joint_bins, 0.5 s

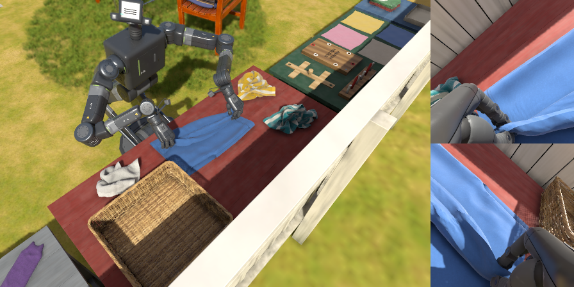R joints 55 57 -43 129 42 -92 60, 473 -250 818, 0 0 -100, 99 -12 0, 1, tips 15 33 124, 21 49 125, 8 50 126, -13 48 122, -28 49 109. L joints 92 31 -85 92 52 -70 59, 618 95 815, 0 0 -100, -99 12 0, 1, tips 16 -34 125, 22 -50 125, 8 -51 126, -13 -48 122, -28 -49 109. Torso joints 174. Base. Camera 1168 -827 1951, -36 50 -79, 80 60 2

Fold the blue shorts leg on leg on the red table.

157 115 135 106 145 112 111 0 128 128 128 128 128 128 128 128 128 128 128 128 128 128 128 133 124 132 120 134 125 121 0 128 128 128 128 128 128 128 128 128 128 128 128 128 128 128 128 128 128 128
